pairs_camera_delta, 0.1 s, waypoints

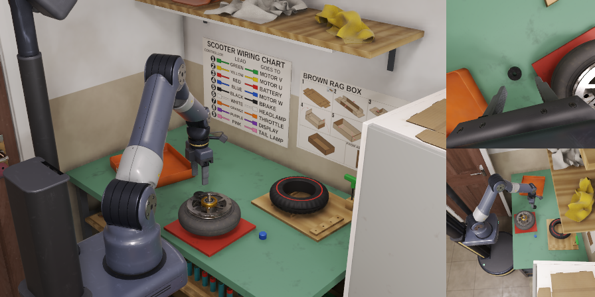R -79 96 1933, 1 89 47, 51 40 -77, 62. Base. Camera 1060, -1 -89 -45

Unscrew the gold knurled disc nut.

position x=+3 y=-10 z=-20 rotation rx=-0.4 ry=+14.3 rz=+7.6 | base forward=+1 left=+0 turn_left=+0.0
